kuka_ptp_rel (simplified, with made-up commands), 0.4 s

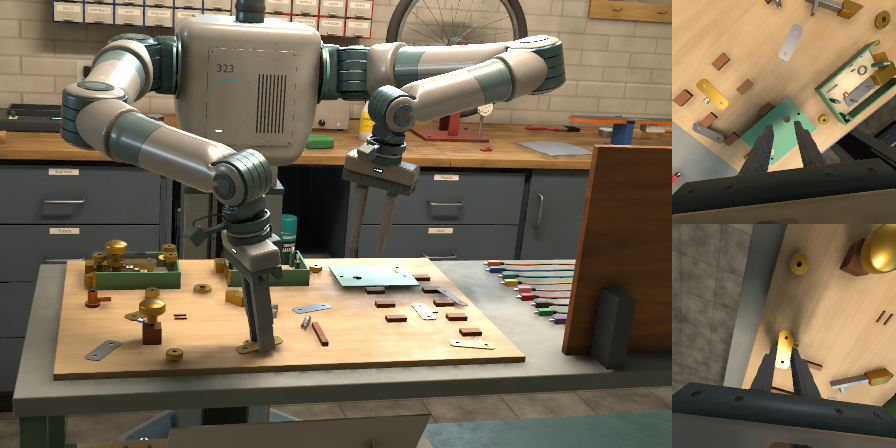R joints 86 14 -93 58 -82 79 121, 754 -62 911, -3 17 -98, -98 -20 0, 25. L joints 105 42 -109 122 -79 74 44, 487 174 972, -9 -7 -99, -53 -84 11, 38. Torso joints 719. Base. Camera 2021 -291 1481, -93 24 -28, 23 97 7

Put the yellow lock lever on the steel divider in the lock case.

R: PTP_REL {A1 0.84, A2 0.13, A3 0.26, A4 0.32, A5 0.40, A6 0.80, A7 0.25}
R: GRIP(14.5)
L: PTP_REL {A1 0.06, A2 10.11, A3 -2.24, A4 -7.79, A5 1.87, A6 -2.17, A7 11.22}
SET_torso({t1 1.3})
